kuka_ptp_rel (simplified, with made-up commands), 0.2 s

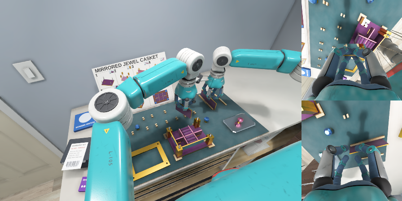R joints 86 58 -71 94 -84 91 -64, 504 -241 116, -1 0 -100, 45 -89 -1, 26, tips 0 -20 123, 20 0 123, 0 20 123, -20 0 123. L joints 104 18 -69 74 -82 96 -34, 445 -46 175, 0 0 -100, -37 -93 -1, 2, tips 0 8 122, 8 0 122, 0 -8 123, -8 0 122. Torso joints 361. Base. Camera 93 191 611, 71 -19 -68, -33 -94 -9

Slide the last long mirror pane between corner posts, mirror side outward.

R: PTP_REL {A1 -1.15, A2 0.03, A3 0.08, A4 -8.61, A5 -0.85, A6 -0.01, A7 -19.34}
R: GRIP(26.3)
L: PTP_REL {A1 1.72, A2 -4.82, A3 0.82, A4 1.06, A5 0.08, A6 -0.25, A7 -7.00}
L: GRIP(0.0)
